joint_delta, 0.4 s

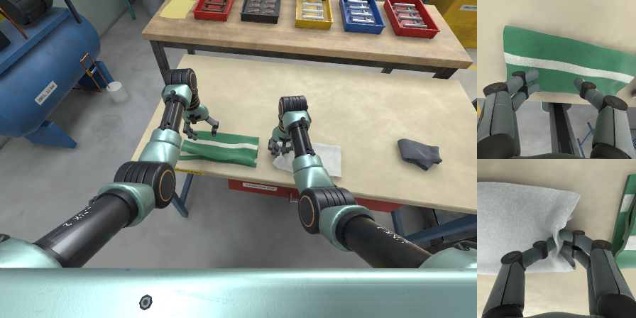R joints 33 -9 60 -9 -94 -76, 586 -165 816, 0 -2 -100, 16 99 -2, 3, tips 0 -8 140, 12 12 143, -12 12 144. L joints 43 -8 53 2 -97 96, 624 131 878, -2 -14 -99, 0 -99 14, 54, tips 0 36 145, 12 -35 146, -12 -35 147. Torso joints 762. Base. Head 0 58. Camera 123 1 1509, 53 0 -85, 0 -100 0

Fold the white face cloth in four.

R496511502509502495497t500517491i500483493m500482493 L502500496500502500501t500500500i500500500m500500500 B500500500
